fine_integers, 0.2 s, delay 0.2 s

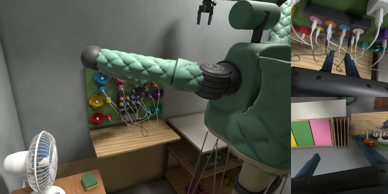R 660 -338 883, 0 0 -100, 0 100 0, 110. L 774 160 314, 56 -9 -83, -16 -99 0, 28. Base. Camera -402 910 906, 76 -53 -38, -56 -83 5
65958,-33810,88307,-10,-31398,-24,11000,77423,16032,31412,29481,-2325,9127,2797,0,0,0

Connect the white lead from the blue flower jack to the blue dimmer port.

65875,-33762,88353,-9,-31398,-22,11000,67298,18236,33994,30699,-2402,4775,5014,2,-4,-2
